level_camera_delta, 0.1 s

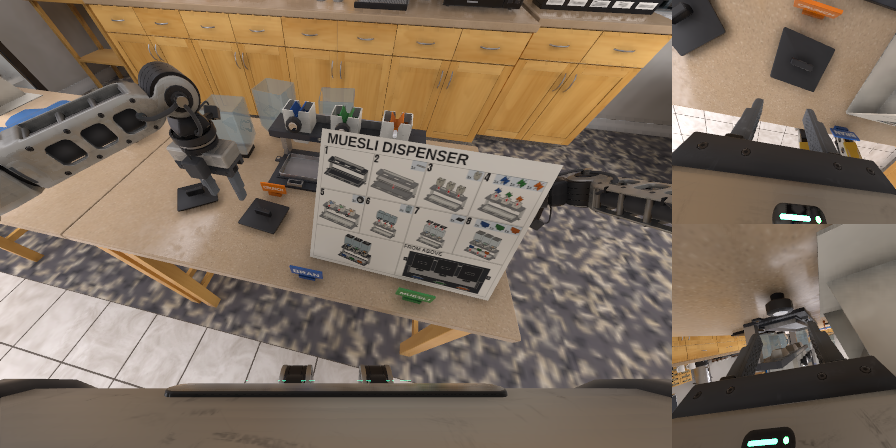R 355 444 405, -76 53 38, -45 0 -89, 64. L -239 360 346, 0 100 0, 98 0 -22, 56. Base. Head 0 54. Camera 1292, 0 81 58, 100 0 0

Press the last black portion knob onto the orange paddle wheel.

R500501500500500500500 L500500500 B500500500
